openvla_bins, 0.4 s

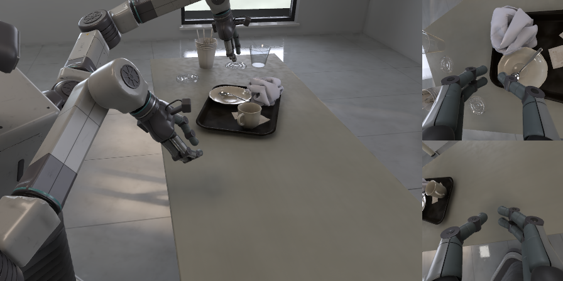R -40 14 855, 57 51 64, 2 77 -63, 18, tips 0 -18 145, 12 17 147, -12 17 147. L 79 -297 1310, 28 63 73, -14 78 -62, 17, tips 0 18 145, 12 -17 147, -12 -16 147. Camera 592, 2 -85 -53

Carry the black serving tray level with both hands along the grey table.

done
